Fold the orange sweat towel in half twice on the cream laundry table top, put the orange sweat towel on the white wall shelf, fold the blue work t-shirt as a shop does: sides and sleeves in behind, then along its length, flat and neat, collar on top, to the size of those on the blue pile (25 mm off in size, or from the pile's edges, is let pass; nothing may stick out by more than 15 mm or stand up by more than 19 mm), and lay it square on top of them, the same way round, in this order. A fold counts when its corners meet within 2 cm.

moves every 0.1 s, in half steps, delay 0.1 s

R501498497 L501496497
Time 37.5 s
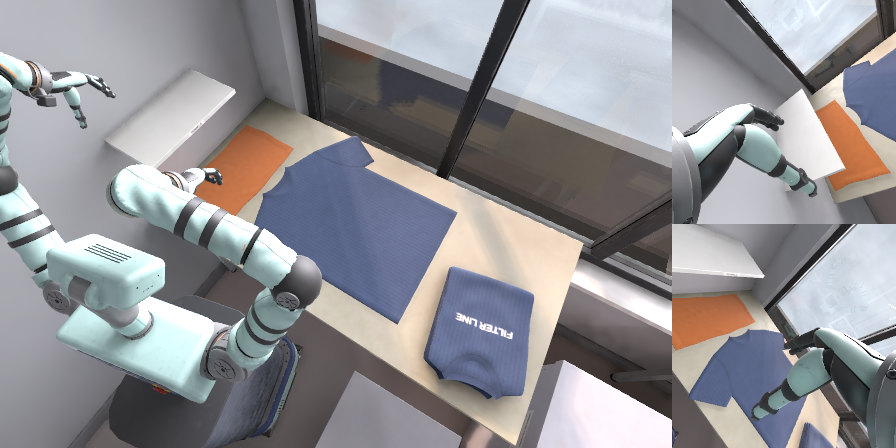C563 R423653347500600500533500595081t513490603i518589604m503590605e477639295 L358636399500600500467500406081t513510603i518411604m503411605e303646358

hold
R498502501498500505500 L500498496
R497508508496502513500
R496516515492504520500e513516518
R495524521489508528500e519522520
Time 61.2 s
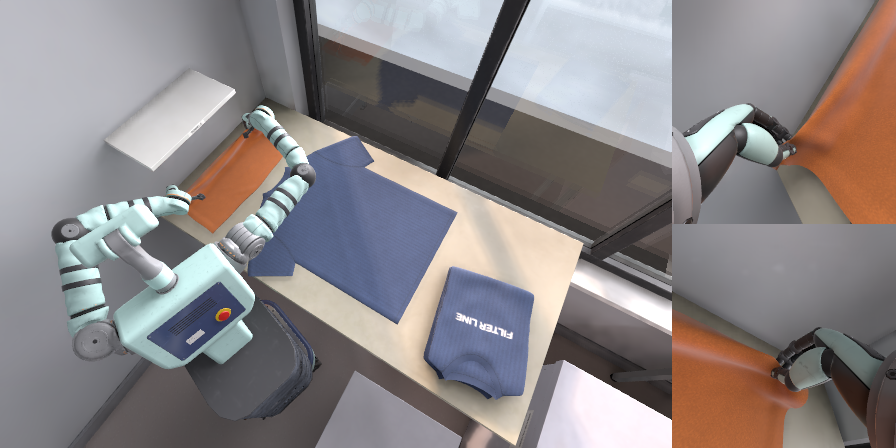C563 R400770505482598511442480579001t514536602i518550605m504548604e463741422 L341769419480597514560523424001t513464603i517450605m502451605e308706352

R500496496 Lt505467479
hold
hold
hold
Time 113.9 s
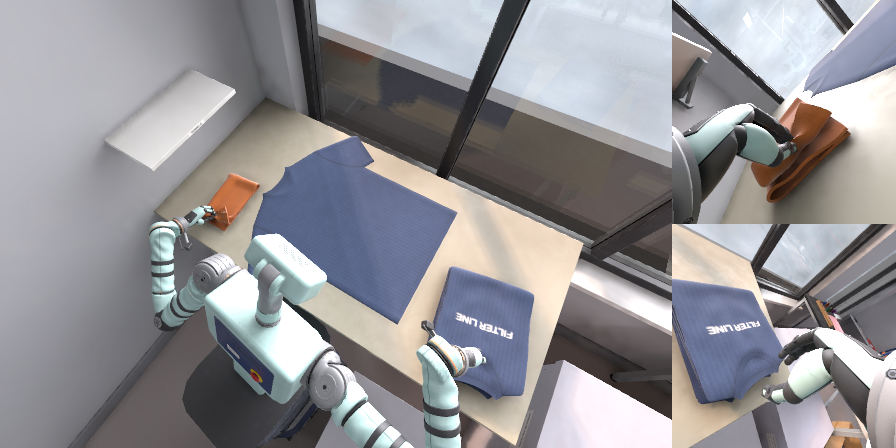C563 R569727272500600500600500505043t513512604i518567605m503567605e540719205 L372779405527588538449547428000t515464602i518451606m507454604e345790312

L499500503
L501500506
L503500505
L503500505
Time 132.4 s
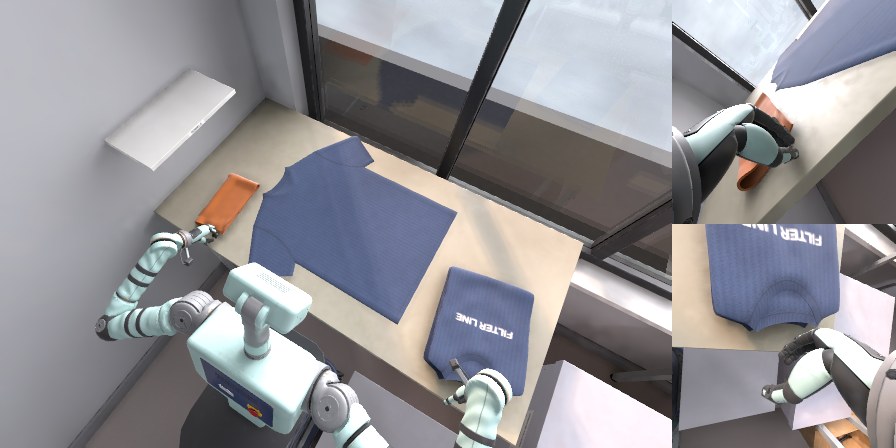C563 R569755249446580474579559518043t513512604i518567605m503567605e542725192 L375783385513598517441521422005t513469605i518452605m504452605e316765301

L501496506
L501498506
L501498506
L499496507
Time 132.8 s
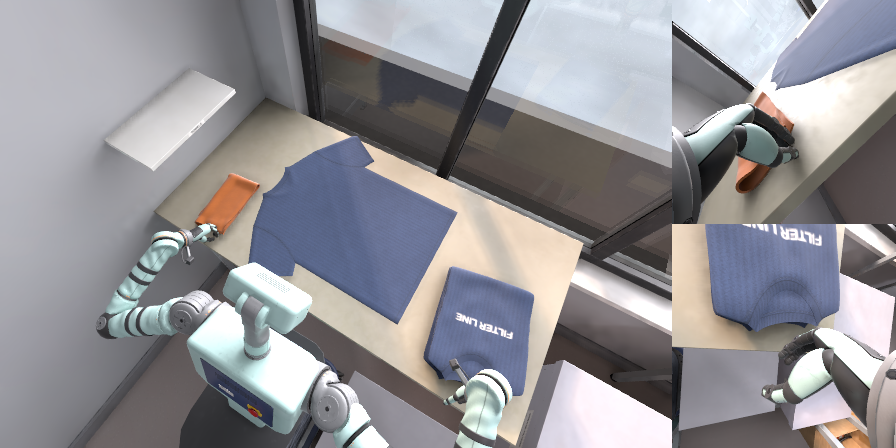C563 R569755249446580474579559518043t513512604i518567605m503567605e542725192 L375784386513598517441521422005t513469605i518452605m504452605e315765303

L499498507
L501498506
L501498506
L502496508
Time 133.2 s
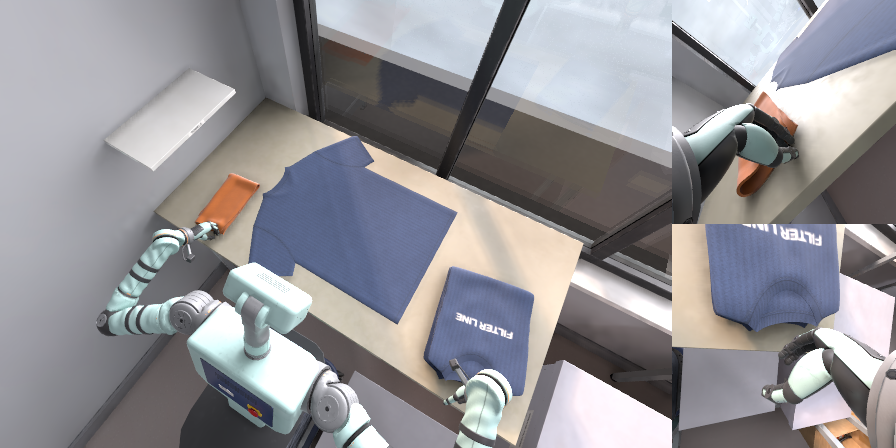C563 R569755249446580474579559518043t513512604i518567605m503567605e542725192 L375784388513598516441521422005t513469605i518452605m504452605e315764305

L502496508
L499498507
L499498507
L501496506
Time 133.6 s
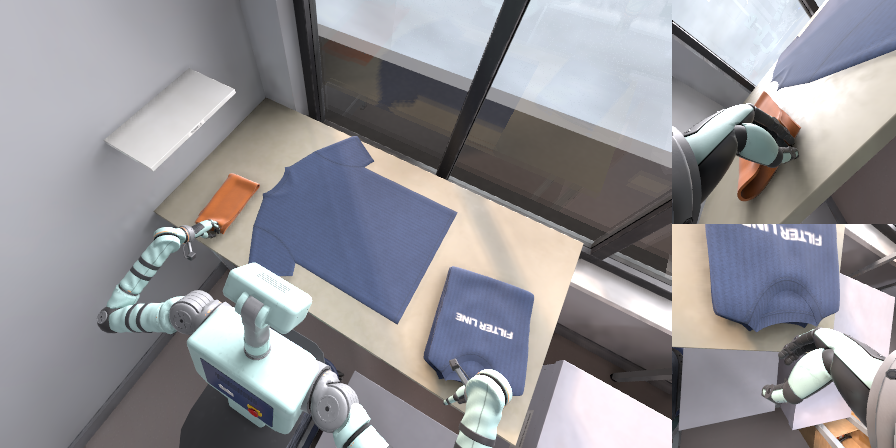C563 R569755249446580474579559518043t513512604i518567605m503567605e542725192 L376784390513598517441521422005t513469605i518452605m504452605e315764307

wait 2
L499498498
hold
L496498497
L487494487502500499500
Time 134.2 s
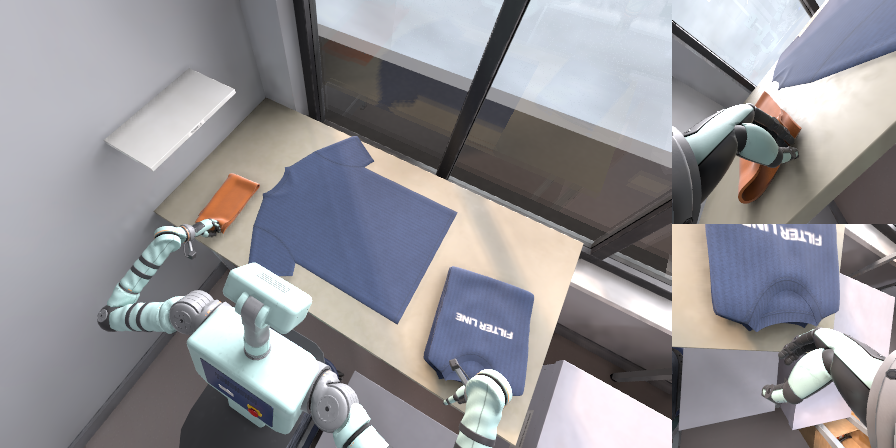C563 R569755249446580474579559518043t513512604i518567605m503567605e542725192 L376784391513598517441521422005t513469605i518452605m504452605e315764308

L479488477505500497500
L481488485512498492500e513532462
L487490496516496488500t500503500i500498500m500497500e520546468
L489492501518496487500e523550471
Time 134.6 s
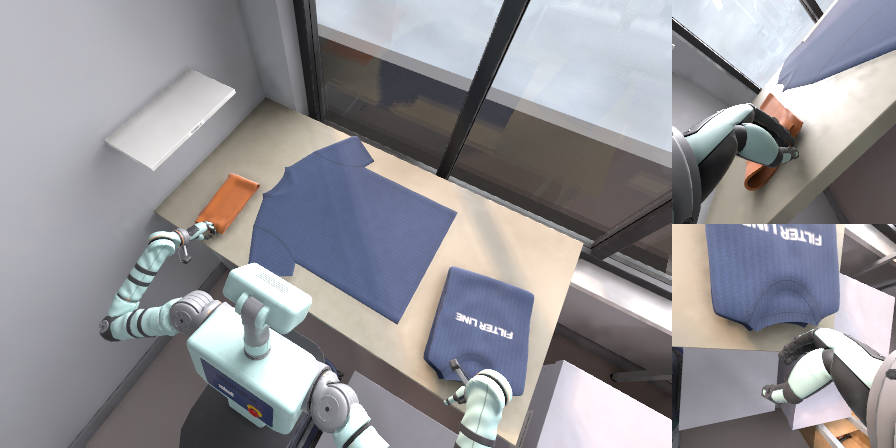C563 R569755249446580474579559518043t513512604i518567605m503567605e542725192 L372782388517596523443528423005t513469605i518451605m504452605e316767301

L490494503520498486500i500498500e528552471
L490494503521498485500t500504500i500496500m500496500e533554472
L487492502521496485500t500503500i500497500m500497500e536554473
L487494502521496485500t500505500i500495500m500495500
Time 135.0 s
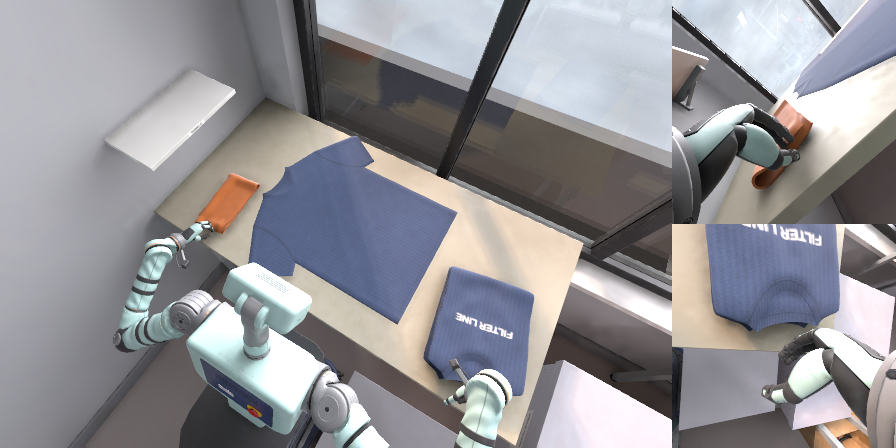C563 R569755249446580474579559518043t513512604i518567605m503567605e542725192 L371780389526589538449546428013t513473605i518448605m504448605e323779294

L488496504521496485500t500502500i500498500m500498500
L488496504520496486500t500507500i500494500m500494500
L488498504520498486500t500503500i500498500m500498500
L489498505521498488500t500507500i500493500m500493500
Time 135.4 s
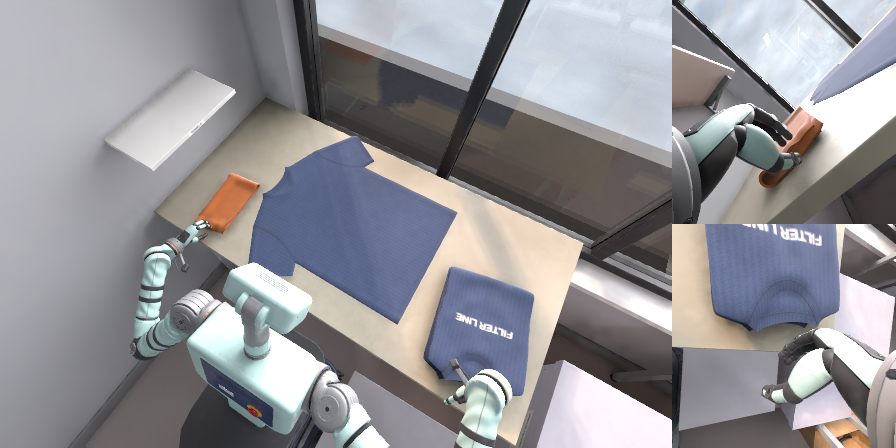C563 R569755249446580474579559518043t513512604i518567605m503567605e542725192 L368780391535577554458564436024t512479605i518442605m504442605e334792288

L489498505519496488500t500502500i500498500m500498500
L489498505516496488500t500507500i500493500m500493500
L491500504514498488500t500506500i500494500m500494500
hold
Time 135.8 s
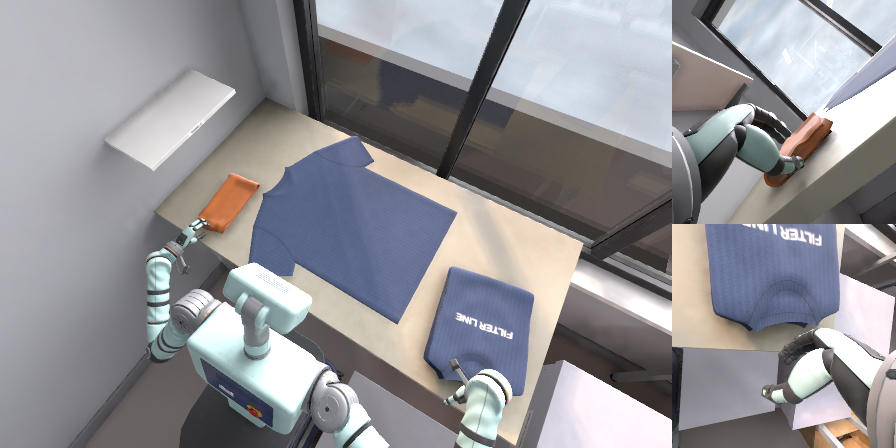C563 R569755249446580474579559518043t513512604i518567605m503567605e542725192 L367779392540567563464575444034t512484605i518437605m504437605e340798288

L497498499504500498500
hold
hold
L504498496
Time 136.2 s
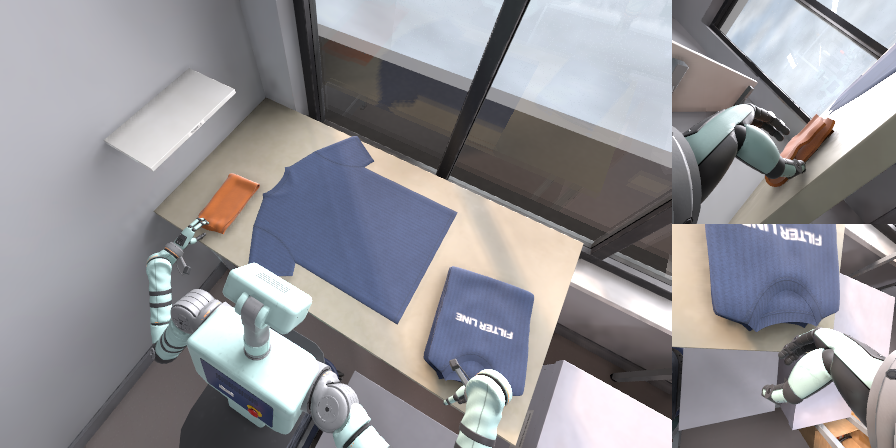C563 R569755249446580474579559518043t513512604i518567605m503567605e542725192 L366779392541564565466577446041t512487605i518434605m504433605e343801288

L511498490
L514498488
L515496490
L515498490
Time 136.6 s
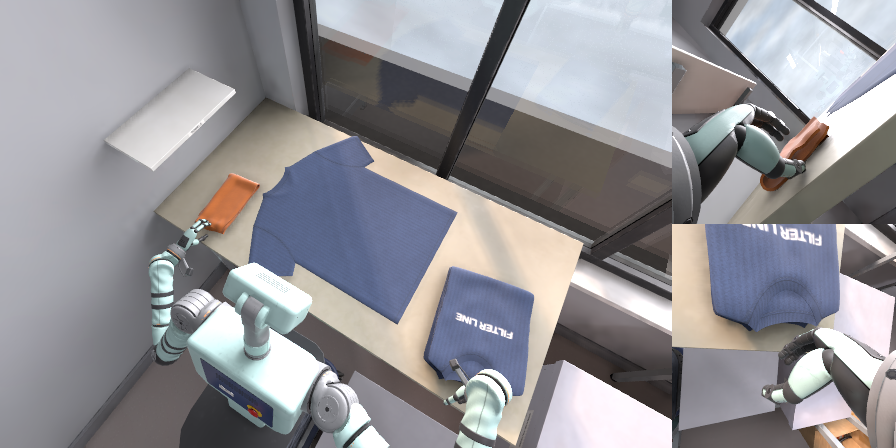C563 R569755249446580474579559518043t513512604i518567605m503567605e542725192 L369779391541564565466577446041t512487605i518434605m504433605e344801286

L517498489e513508496
L517498489
L516498492
L516500492
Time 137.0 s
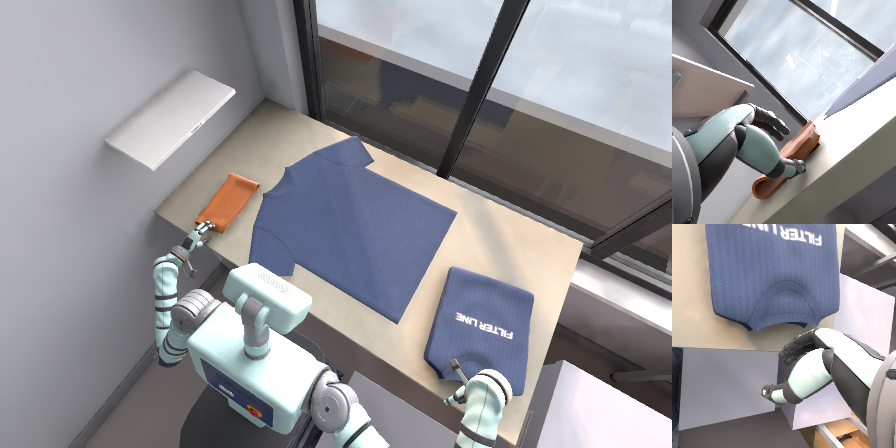C563 R569755249446580474579559518043t513512604i518567605m503567605e542725192 L373779389541564565466577446041t512487605i518434605m504433605e347802285

L517500494
L520498499
L521498505
L516498510
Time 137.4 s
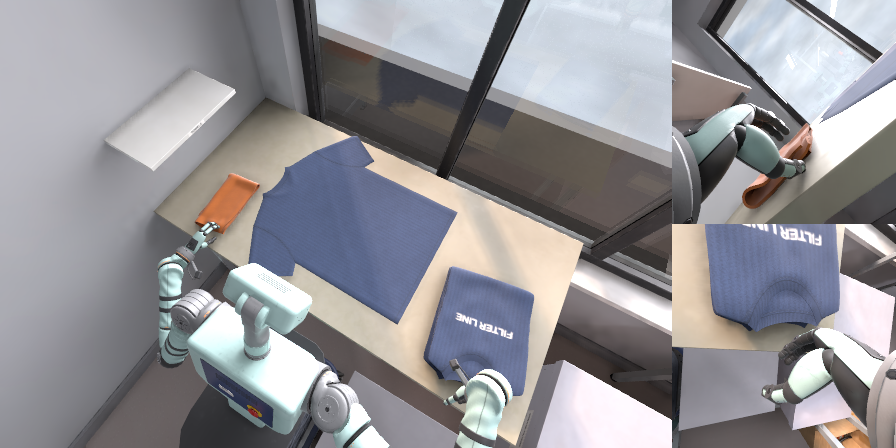C563 R569755249446580474579559518043t513512604i518567605m503567605e542725192 L378780388541564565466577446041t512487605i518434605m504433605e348803284

L511498513
L507498514
L507498514t501501500
L507498514
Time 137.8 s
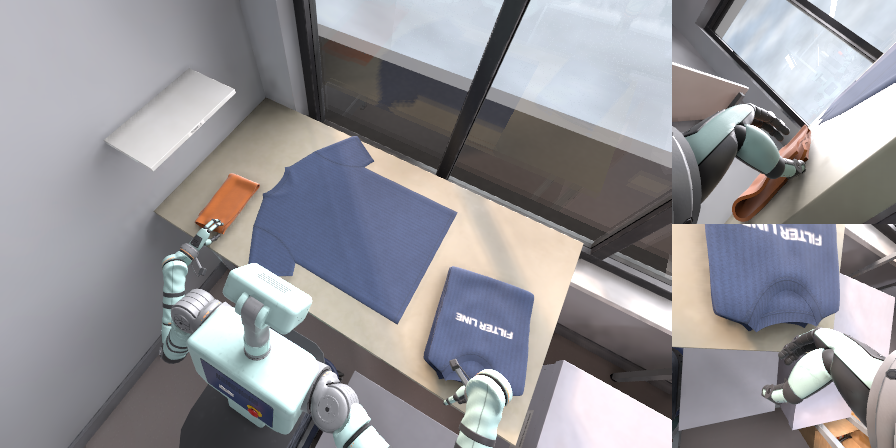C563 R569755249446580474579559518043t513512604i518567605m503567605e542725192 L381780391541564565466577446041t512487605i518434605m504433605e349805288

L506498513
Lt500501500
hold
hold
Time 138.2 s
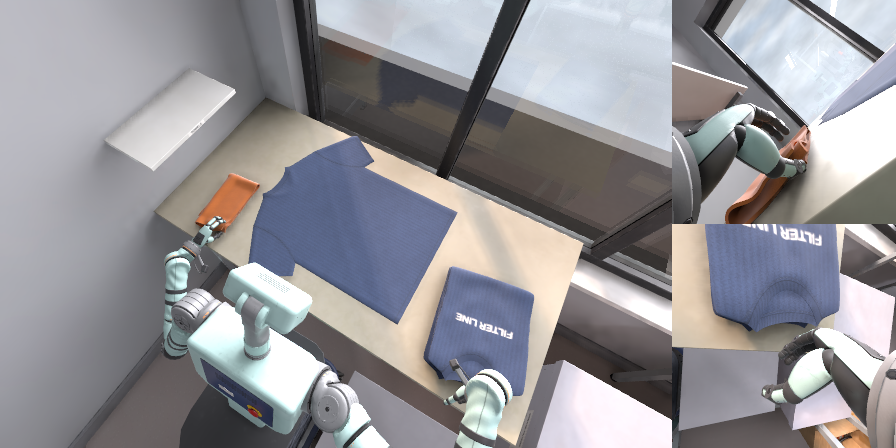C563 R569755249446580474579559518043t513512604i518567605m503567605e542725192 L382780393541564565466577446041t513487604i518434605m504433605e349805291

hold
hold
L497500499t499501500
hold
Lt499502500
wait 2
L498496501t499503500
L498492501
L498490501
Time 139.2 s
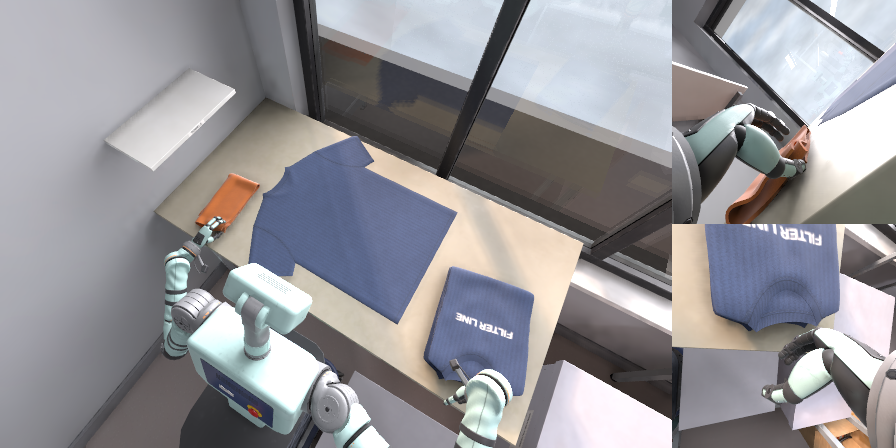C563 R569755249446580474579559518043t513512604i518567605m503567605e542725192 L382780394541564565466577446041t513488604i518434605m504433605e349805291

L497490499t500500501
L497490499t500499500
L500490500
L500490500
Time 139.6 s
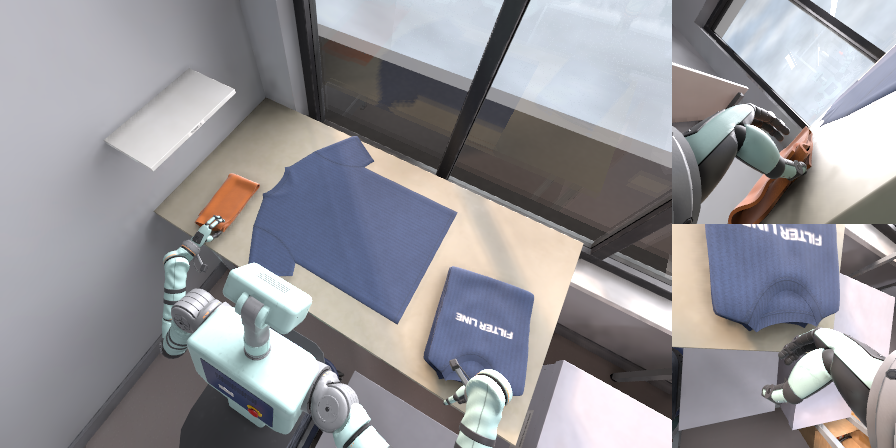C563 R569755249446580474579559518043t513512604i518567605m503567605e542725192 L382778394541564565466577446043t512489605i518434605m504433605e347805292

L498490501
L498490501
L499492498
L499494498
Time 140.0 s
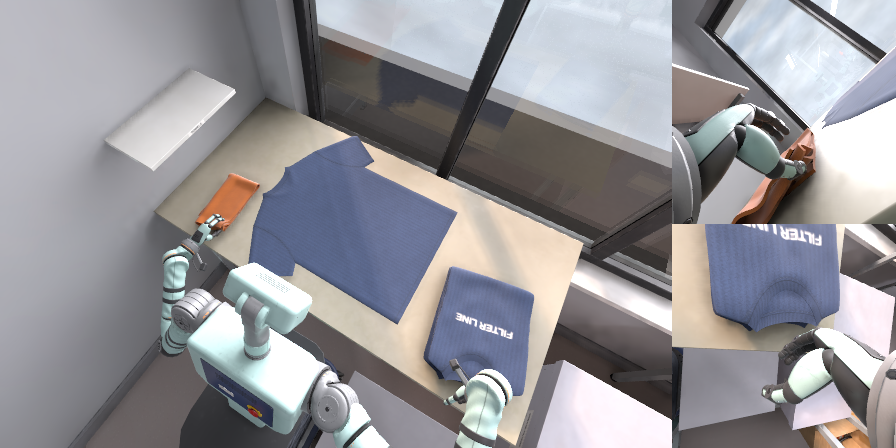C563 R569755249446580474579559518043t513512604i518567605m503567605e542725192 L382776394541564565466577446042t512488604i518434605m504433605e346804293

Le504504504
hold
hold
L497494499
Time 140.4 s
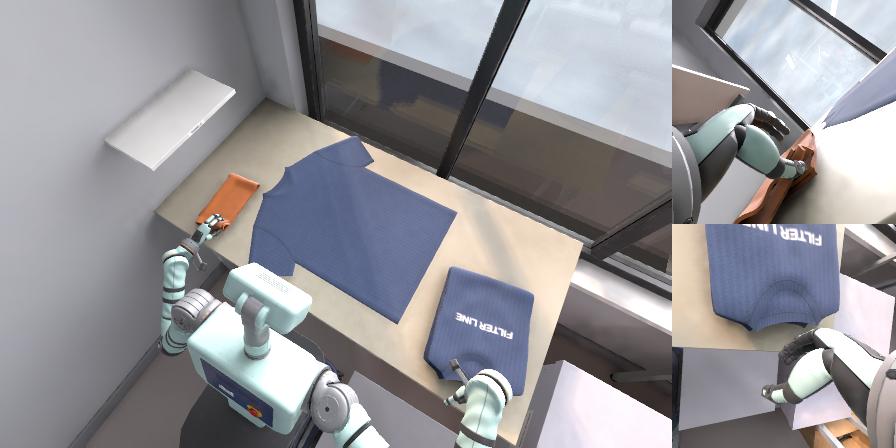C563 R569755249446580474579559518043t513512604i518567605m503567605e542725192 L382776394541564565466577446042t512488604i518434605m504433605e346805294

L498490501
L498490501
L499488503
L497488504499500498500
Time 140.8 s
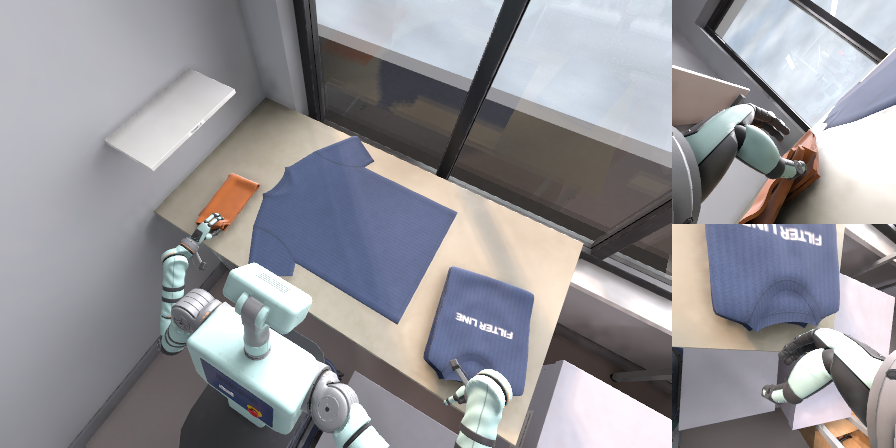C563 R569755249446580474579559518043t513512604i518567605m503567605e542725192 L382775394541564565466577446042t512488604i518434605m504433605e345804294

L497488504
L497488504
L500488504
L500490504
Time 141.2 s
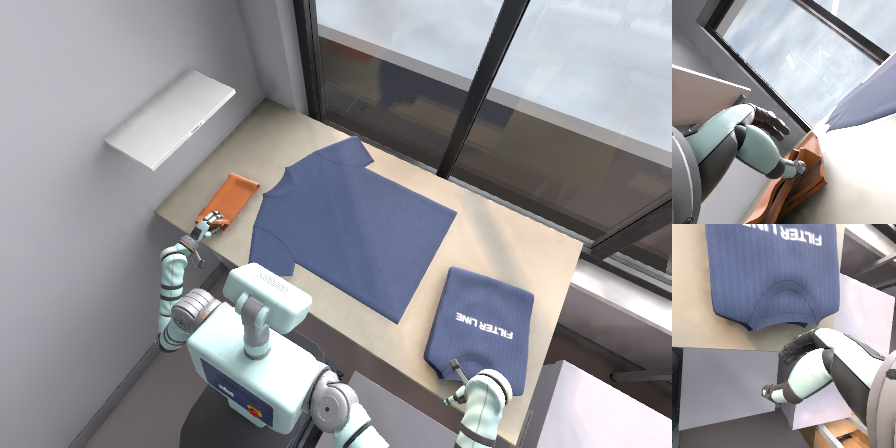C563 R569755249446580474579559518043t513512604i518567605m503567605e542725192 L382772395541564565466577445042t512488604i518434605m504433605e344803297

L498490505
L499492507
L498494505
L499494503
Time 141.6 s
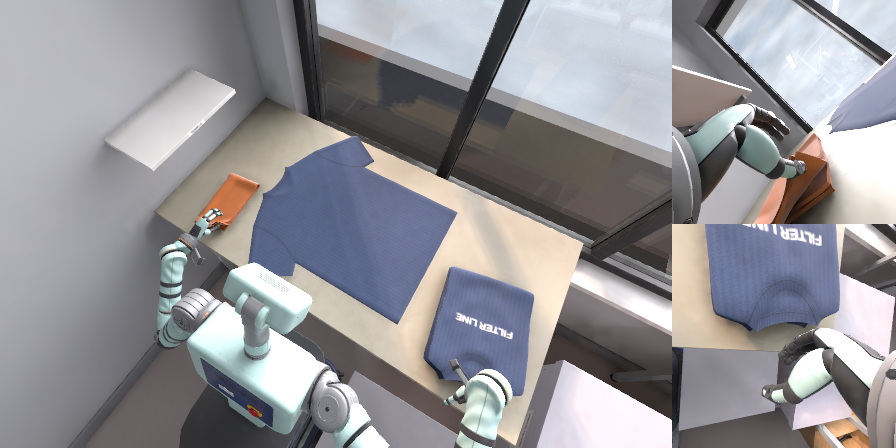C563 R569755249446580474579559518043t513512604i518567605m503567605e542725192 L382771397541564565466577445042t512488604i518434605m504433605e342803299

hold
L499498498
hold
L497498499
L496502502
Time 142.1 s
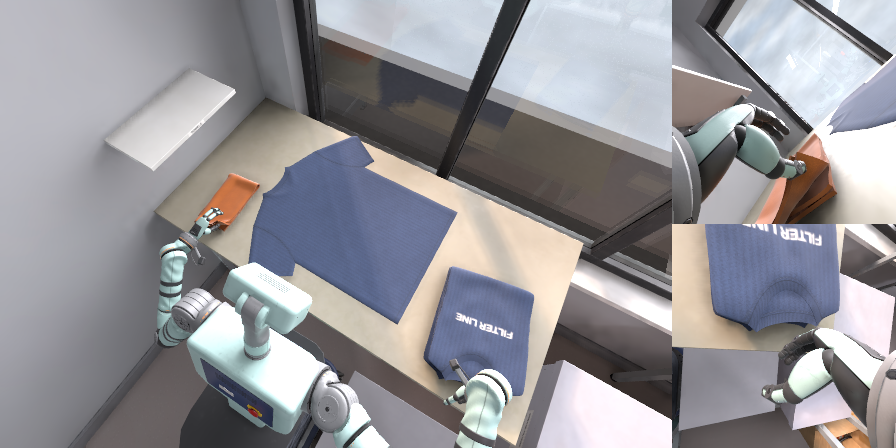C563 R569755249446580474579559518043t513512604i518567605m503567605e542725192 L382770397541564565466577445042t512488604i518434605m504433605e342803300

L493506504
L491506504
L492506506
L493506508501500502500
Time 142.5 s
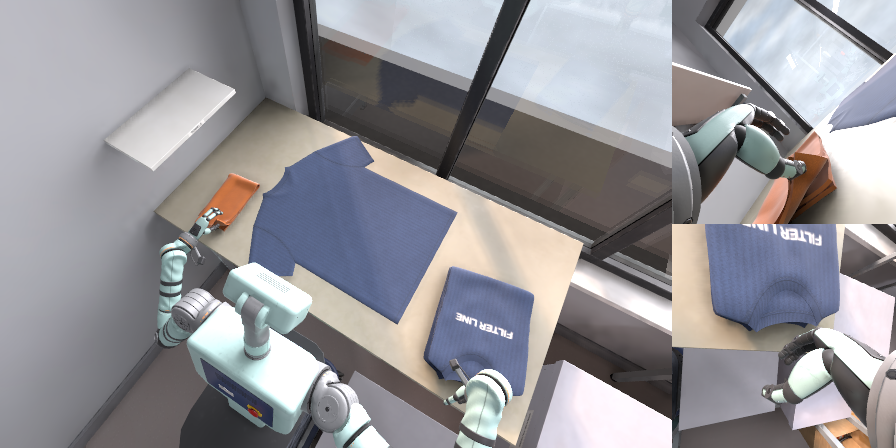C563 R569755249446580474579559518043t513512604i518567605m503567605e542725192 L381772398541564565466577445042t512488604i518434605m504433605e342803300

L491506509e506504508
L488504508e504504509
L488502508
L489504510
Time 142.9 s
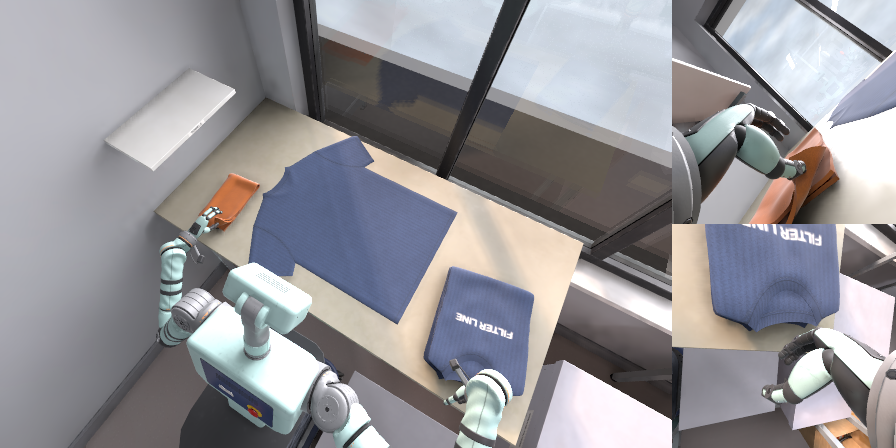C563 R569755249446580474579559518043t513512604i518567605m503567605e542725192 L380773400541564565465577446042t512488604i518434605m504433605e343803301

L492502511
L492502511
L489502510
L491500509
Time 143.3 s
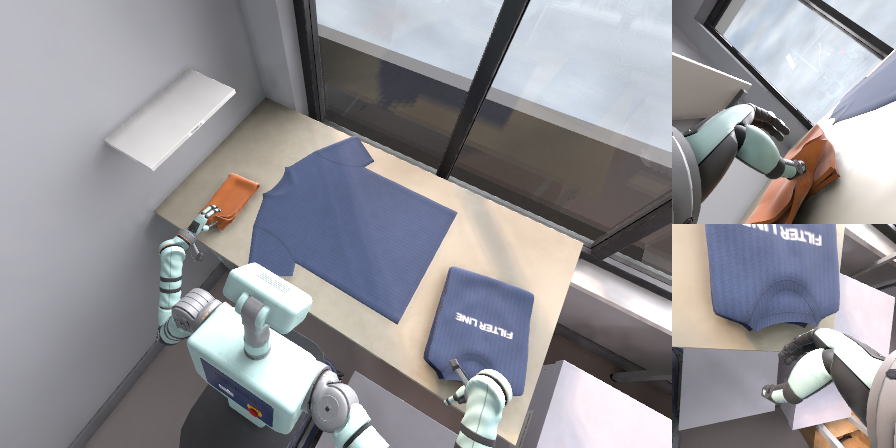C563 R569755249446580474579559518043t513512604i518567605m503567605e542725192 L378774403541564565466577446042t512488604i518434605m504433605e343803302

L493500508
hold
L496498502
hold
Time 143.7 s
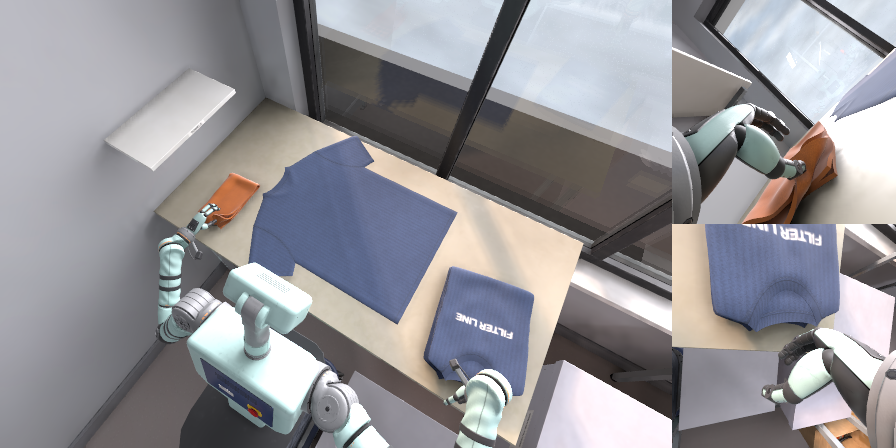C563 R569755249446580474579559518043t513512604i518567605m503567605e542725192 L377775405541564565466577446042t513488604i518434605m504433605e342803304

hold
L501498502490498507500
L502500504478498513500t501500500
L503500505476500514500
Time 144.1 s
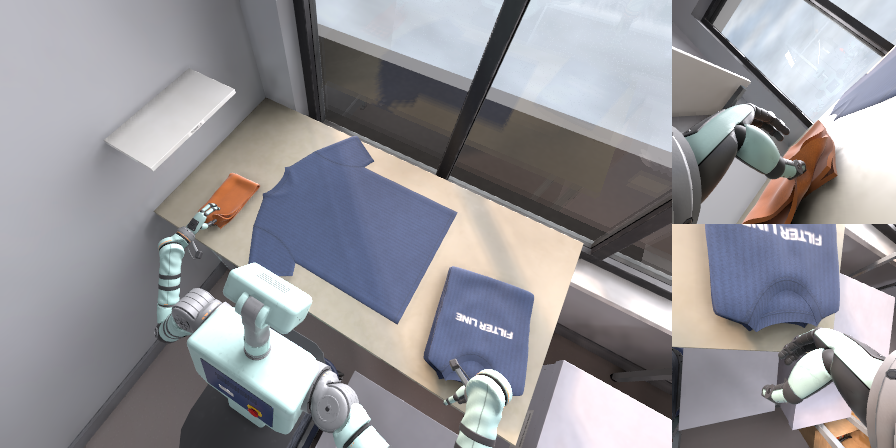C563 R569755249446580474579559518043t513512604i518567605m503567605e542725192 L377775405539567563464574443042t513488604i518434605m504433605e340802305

L503500505476500514500e459458534
L503500505474500515500
L503500505477500516500
L502500504477500516500t499500500
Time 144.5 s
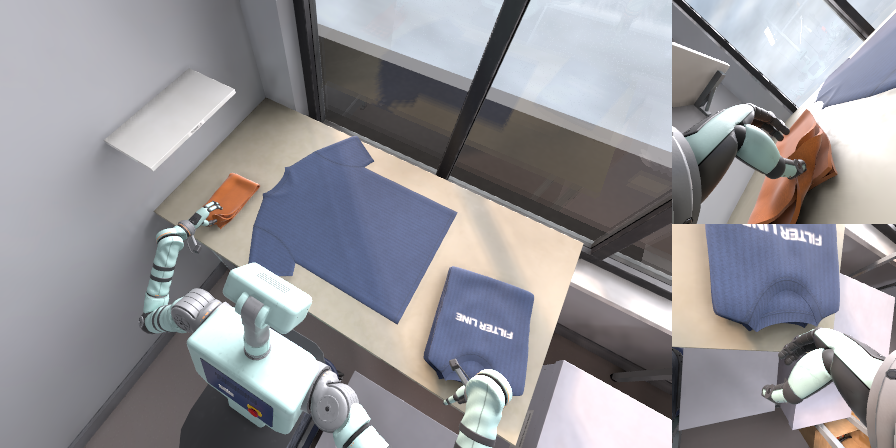C563 R569755249446580474579559518043t513512604i518567605m503567605e542725192 L377776406530582548457557430041t513488604i518434605m504433605e330791312

L502502504477500516500
L502502504476500514500
L502502504478500513500t500498500i500502500m500502500
L500500500487500509500t500495500i500503500
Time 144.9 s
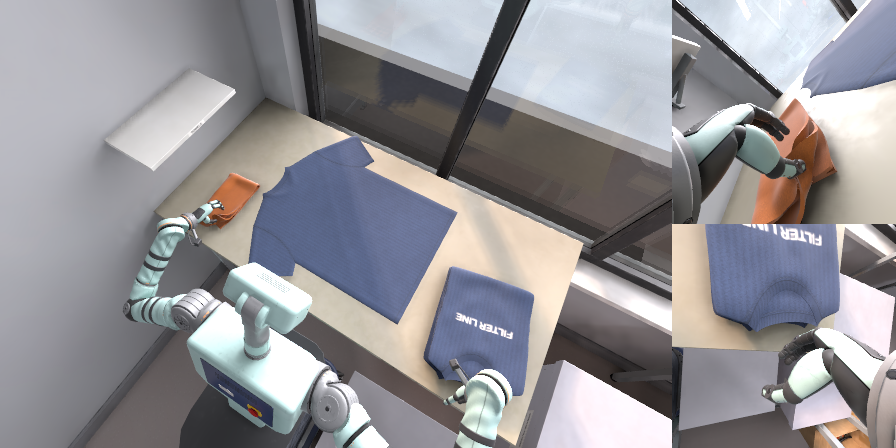C563 R569755249446580474579559518043t513512604i518567605m503567605e542725192 L378777407520593532451538421041t513487604i518434605m504433605e322778319

L498498496t500498500i500502500m500502500
L496498496t500496500i500503500m500502500
L495500494t501486498i500509499m500506499
Lt500497500i500504500m500505500e504508498
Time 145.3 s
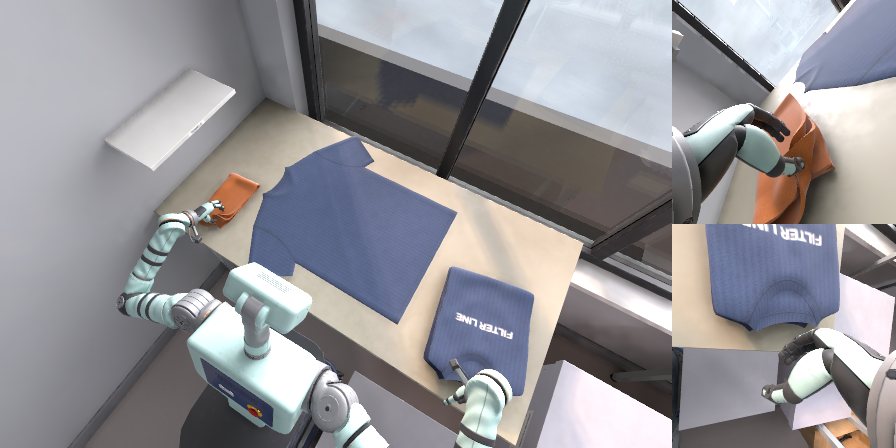C563 R569755249446580474579559518043t513512604i518567605m503567605e542725192 L377778406516595526450531419035t513484604i518436605m504436605e320774322

L497500495t500494499i500504500m500503500
L497500495t501482494i499513497m500507498
L495498494t503468486i499522492m500512496
L495498494t504469483i499522490m500514495
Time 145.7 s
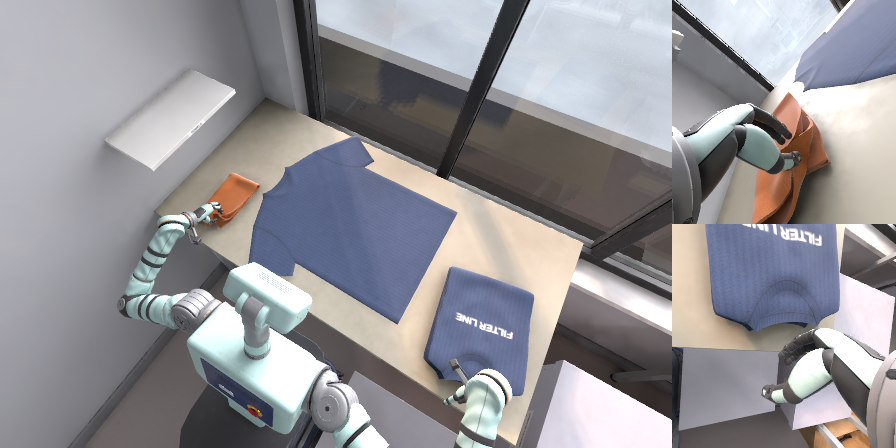C563 R569755249446580474579559518043t513512604i518567605m503567605e542725192 L377778405516595526450531419016t514472603i517445604m504442605e321775320

L497500495t503477487i500517492m500510497
L497500495t503479488
L496500496t503479488i499519492m500506498
L496498496t504478488m501507498
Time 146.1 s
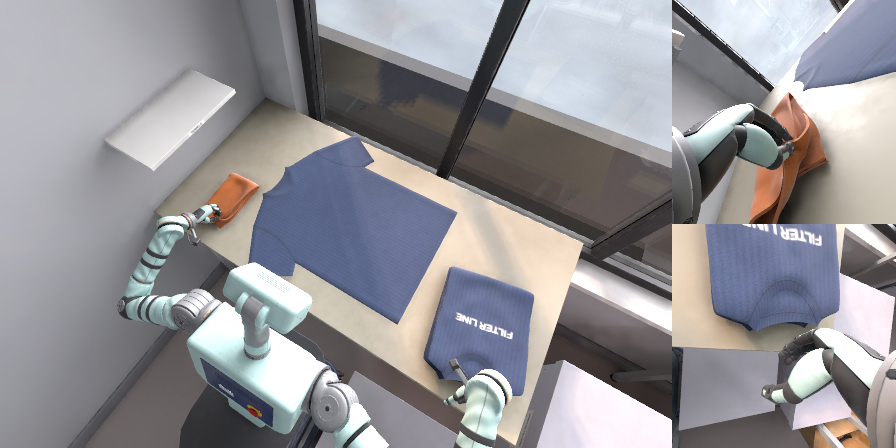C563 R569755249446580474579559518043t513512604i518567605m503567605e542725192 L376779404516595526450531419000t513461600i516450603m503452602e321775319

L496498493t504477486i500522490m501508497
Lt504476485i499523489m501509496
L496498497t503477486i499522490m500509497
L496498497t503476485i498522489m500509496
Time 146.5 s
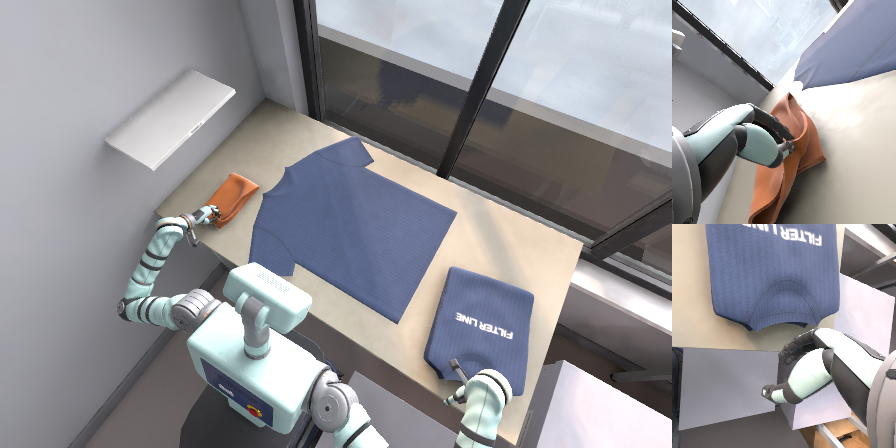C563 R569755249446580474579559518043t513512604i518567605m503567605e542725192 L376779403516595526450531419000t514461600i519451604m504453603e321776318

Lt504474484i498524488m500510496
L499498498
Lt504473483i499525487m500510495
Lm500511495
Lt504472482
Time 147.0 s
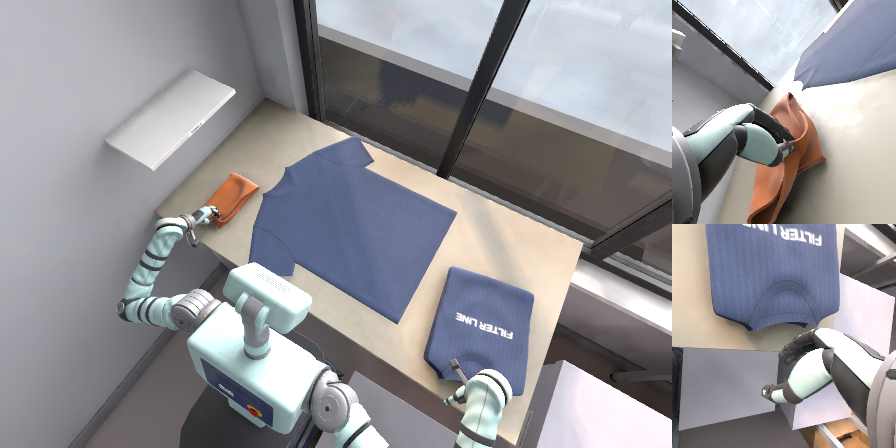C563 R569755249446580474579559518043t513512604i518567605m503567605e542725192 L376779403516595526450531419000t513461601i518451605m503454603e321776318

Li499526486
hold
hold
L504486503505500497500t505472481
L510472506510500493500m503509495
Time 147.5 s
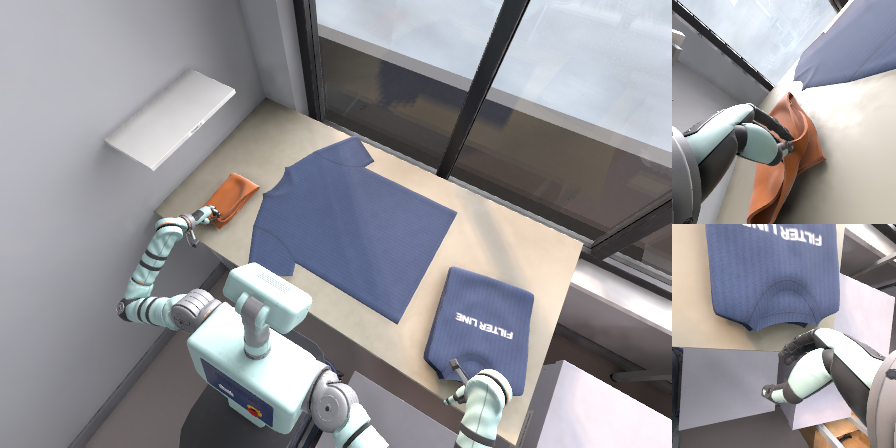C563 R569755249446580474579559518043t513512604i518567605m503567605e542725192 L376779403516595527450531419000t513460601i517451605m501456603e321776318

L512468505512500492500
L511470504513500491500
L507478501515500490500
L505488497517502489500m501510495e524542490
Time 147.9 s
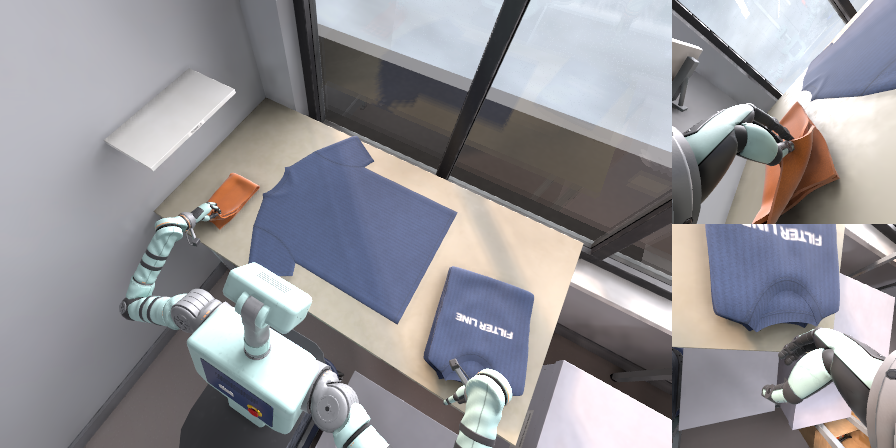C563 R569755249446580474579559518043t513512604i518567605m503567605e542725192 L378773405521591534452540422000t513460601i518451605m503456603e322778319

L506494495517502489500
L504498491517500489500
L502500490515500490500i499525486
L501502488513500491500
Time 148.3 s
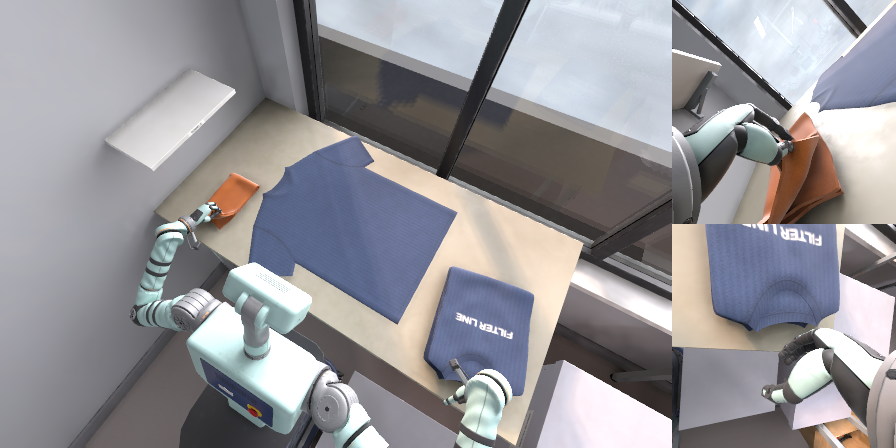C563 R569755249446580474579559518043t513512604i518567605m503567605e542725192 L380772404528584545455554429000t513459601i517453605m501457603e327787315

L500502487513500491500t505472481
L498502487512500492500
L496502493506500495500i498525486
Li498525486
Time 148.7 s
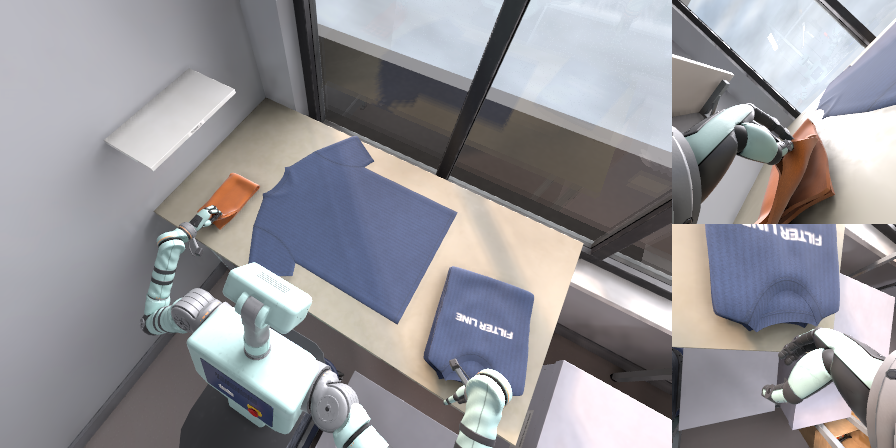C563 R569755249446580474579559518043t513512604i518567605m503567605e542725192 L380772402534577554459563434000t513459601i517453605m501458603e333794309

L499498498500500500500
hold
Lt505472481m503508496
Li497525486
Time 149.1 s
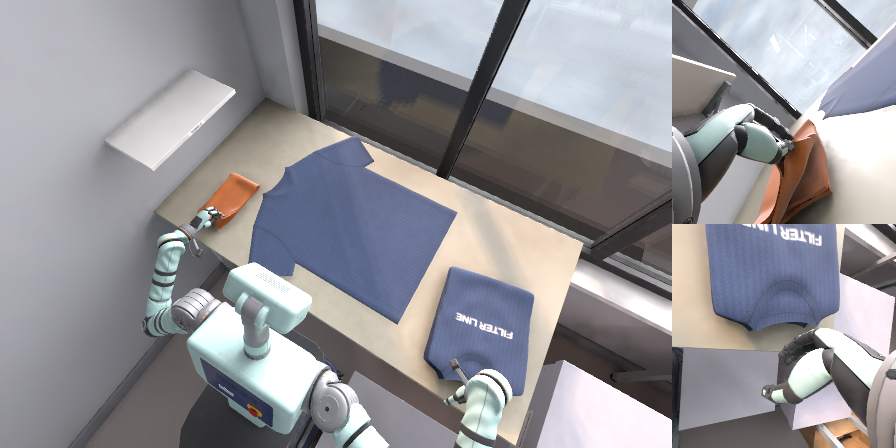C563 R569755249446580474579559518043t513512604i518567605m503567605e542725192 L380773402534577554459564435000t514459601i518454605m502458603e333795308

Lm501509495
Lt504472480
Lt504471480
hold
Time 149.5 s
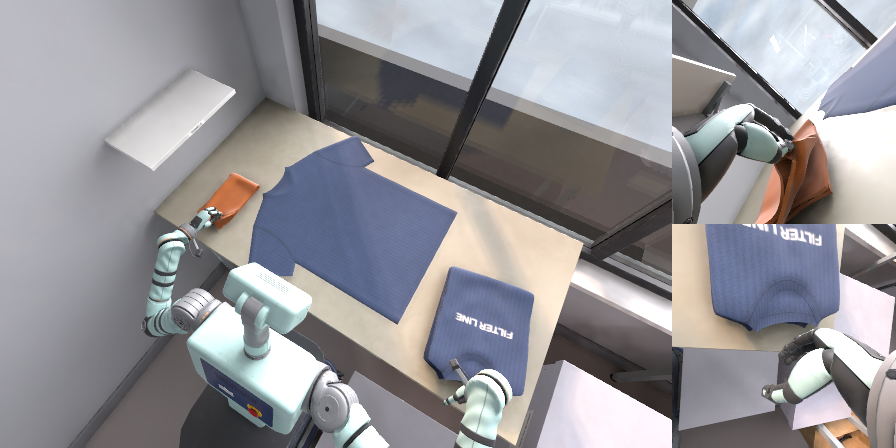C563 R569755249446580474579559518043t513512604i518567605m503567605e542725192 L380773402534577554459564435000t514459602i519454605m503459603e333795308

Li497525485
Li497526485m502508495
Lt505471479
hold
Lt505470479
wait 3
Lm501509495
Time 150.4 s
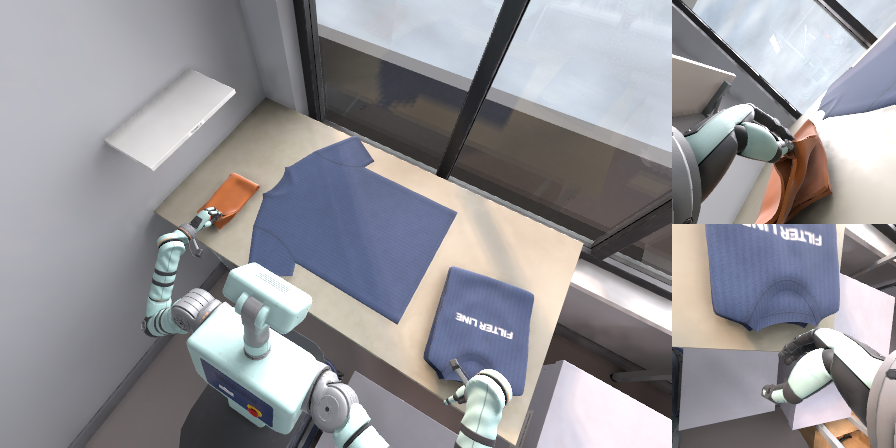C563 R569755249446580474579559518043t513512604i518567605m503567605e542725192 L380773402534577554459564435000t514459602i518454605m503460603e333795308

hold
hold
hold
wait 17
L496504497504500498500
